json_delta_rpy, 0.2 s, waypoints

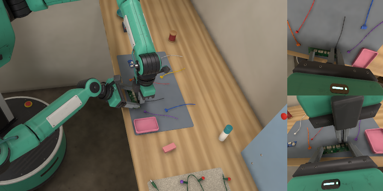R 613 292 16, 52 66 -54, 78 -62 0, 85. L 652 298 22, -2 -1 -100, 79 -61 -1, 7. Camera 921 -278 870, -25 56 -79, 84 53 10

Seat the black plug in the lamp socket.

{"right": {"position": {"x": 0.4, "y": -0.6, "z": -8.9}, "rotation": {"roll": -0.7, "pitch": 0.7, "yaw": -0.2}}, "left": {"position": {"x": 0.0, "y": 0.5, "z": -4.3}, "grip": 0.05}}
